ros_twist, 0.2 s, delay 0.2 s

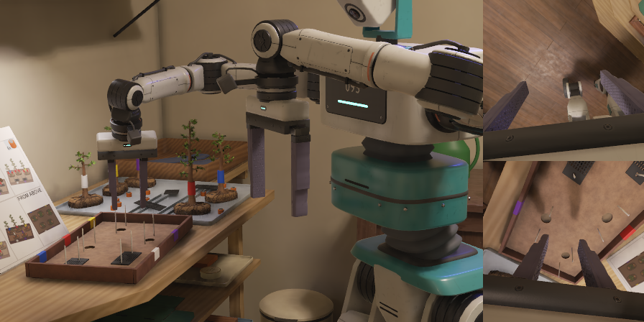R 470 -419 104, -6 -22 -97, 96 -28 1, 52. L 408 166 232, 0 0 -100, 0 -100 0, 128. Base. Camera 1029 1283 559, -44 -88 -20, -89 45 -2

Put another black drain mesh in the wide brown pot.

right_twist: {linear: {x: -0.093, y: -0.203, z: 0.009}, angular: {x: 0.01, y: -0.01, z: 0.70}}
right_gripper: {position: 0.052}
left_twist: {linear: {x: 0.000, y: 0.000, z: 0.000}, angular: {x: 0.00, y: 0.00, z: 0.00}}
left_gripper: {position: 0.128}
cmd_vel: {linear: {x: 0.000, y: 0.000}, angular: {z: 0.00}}
